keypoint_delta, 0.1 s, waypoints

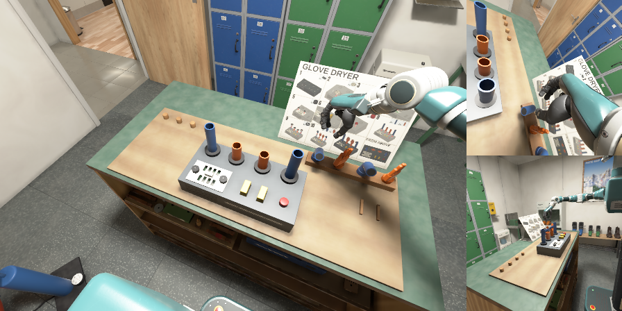R 282 432 433, -2 100 0, -42 0 91, 27, tips 15 26 125, 24 68 126, 7 68 125, -10 40 66, -21 39 59. Base. Camera 663, 0 79 62, 100 0 0

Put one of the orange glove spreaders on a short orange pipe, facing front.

R582519510500501508504500497t500501500i500498500m500498500r500501500l501500500 B500499500
